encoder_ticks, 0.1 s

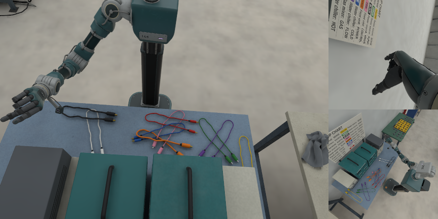R joints 25 36 2 101 26 -2 -53, 667 -361 489, 85 -48 22, 26 75 60, 72, tips 15 -12 123, 15 106 124, 6 44 74, -10 40 67, -21 39 60. Torso joints 785. Base. Camera 917 83 1108, -49 3 -87, -9 99 8
2333,2457,2074,3199,2346,2021,1441,72,15,-12,123,15,106,124,6,44,74,-10,40,67,-21,39,60,785,0,0,2048

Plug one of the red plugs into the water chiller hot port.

2219,2457,2152,3253,2473,1889,1586,72,15,-12,123,16,106,124,6,44,74,-10,40,67,-22,39,59,785,0,0,2048
